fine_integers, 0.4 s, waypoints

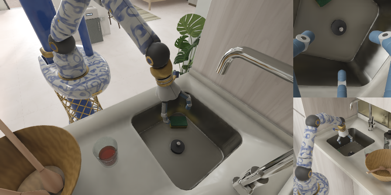R 616 197 246, 28 20 -94, 95 -19 24, 100, tips 0 -58 147, 50 29 147, -50 29 147. Camera 820 -145 710, -51 47 -72, 66 75 3
61575,19715,24573,23396,19752,5397,9990,0,-5826,14669,5014,2876,14682,-5015,2871,14683

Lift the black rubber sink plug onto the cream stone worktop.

68654,20896,10346,27005,13875,6268,10006,0,-5826,14706,5091,2891,14681,-5093,2886,14682
